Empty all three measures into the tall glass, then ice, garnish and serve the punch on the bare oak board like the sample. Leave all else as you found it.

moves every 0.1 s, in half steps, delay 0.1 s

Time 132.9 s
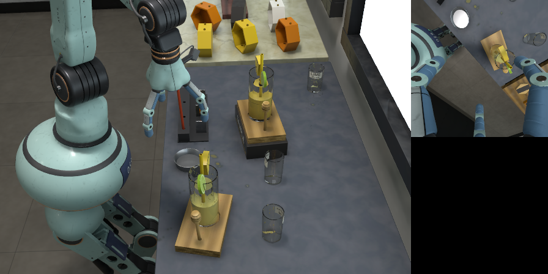C540 R475676482500600500536500407133t500425646i565537646m435537647e419595543

hold
hold
hold
hold
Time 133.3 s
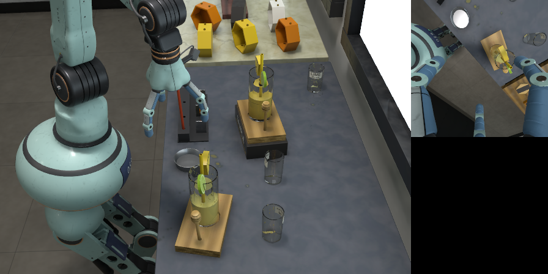C540 R475676482500600500536500407133t500425646i565537646m435537647e419595543

hold
hold
hold
hold
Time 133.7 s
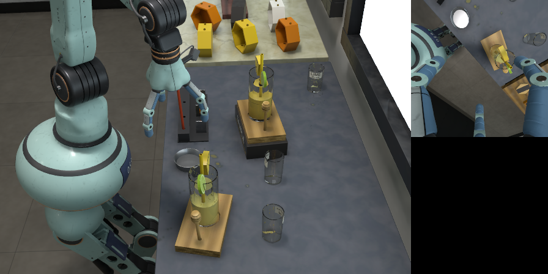C540 R475676482500600500536500407133t500425646i565537646m435537647e419595543

done
